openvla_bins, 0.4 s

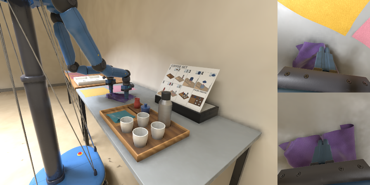R -114 49 1224, -1 96 30, -60 23 -77, 2. L -283 -14 1343, -1 95 30, 64 -22 73, 2. Base. Camera 1233, 2 -95 -30

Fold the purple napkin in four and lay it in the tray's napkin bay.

131 92 120 134 126 124 0 128 97 121 131 124 124 13 128 128 128
